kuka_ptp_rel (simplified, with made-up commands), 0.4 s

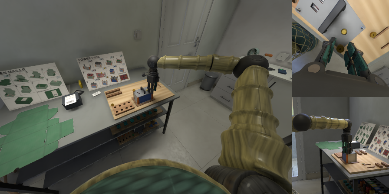R joints 109 52 71 107 100 83 13, 722 -249 124, 0 0 -100, 65 -76 0, 36. Torso joints 562. Camera 130 -24 617, 71 -21 -67, -28 -96 0

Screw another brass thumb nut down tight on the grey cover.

PTP_REL {A1 -1.01, A2 0.24, A3 1.24, A4 -0.01, A5 -0.46, A6 0.71, A7 -33.33}
SET_torso({t1 0.9})
